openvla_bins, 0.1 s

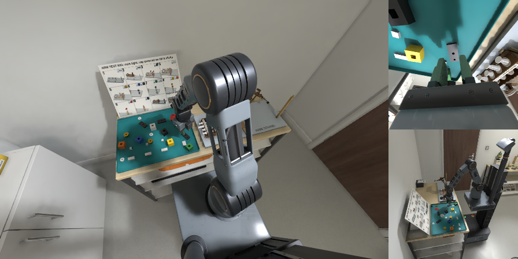R -52 0 748, 0 57 82, 71 -58 40, 28. Base. Camera 682, 0 -57 -82

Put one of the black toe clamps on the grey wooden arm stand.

129 133 132 129 128 129 87 128 128 128
